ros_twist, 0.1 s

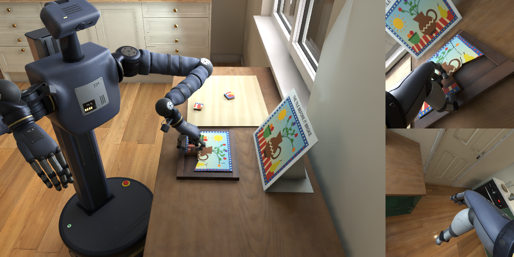R 420 -321 313, 0 0 -100, 100 0 0, 96, tips 15 -12 123, 21 106 124, 4 106 125, -13 107 122, -28 104 102. L 426 210 21, 0 -3 -100, -83 -55 1, 25, tips 16 -19 107, 17 -74 108, 6 -45 62, -10 -43 56, -22 -42 50. Base. Camera 1071 -532 891, -51 60 -61, 77 64 -1

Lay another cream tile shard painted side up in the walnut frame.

right_twist: {linear: {x: 0.000, y: 0.000, z: 0.000}, angular: {x: 0.00, y: 0.00, z: 0.00}}
right_gripper: {position: 0.096}
right_thumb: {thumb_x: 0.000, thumb_y: 0.000, thumb_z: 0.000}
right_index: {index_x: 0.000, index_y: 0.000, index_z: 0.000}
right_middle: {middle_x: 0.000, middle_y: 0.000, middle_z: 0.000}
right_ring: {ring_x: 0.000, ring_y: 0.000, ring_z: 0.000}
right_little: {little_x: 0.000, little_y: 0.000, little_z: 0.000}
left_twist: {linear: {x: 0.000, y: 0.000, z: 0.000}, angular: {x: 0.00, y: 0.00, z: 0.00}}
left_gripper: {position: 0.010}
left_thumb: {thumb_x: -0.006, thumb_y: 0.046, thumb_z: 0.008}
left_index: {index_x: -0.005, index_y: -0.042, index_z: 0.016}
left_middle: {middle_x: 0.000, middle_y: 0.000, middle_z: 0.000}
left_ring: {ring_x: 0.000, ring_y: 0.000, ring_z: 0.000}
left_little: {little_x: 0.000, little_y: 0.000, little_z: 0.000}
cmd_vel: {linear: {x: 0.000, y: 0.000}, angular: {z: 0.00}}
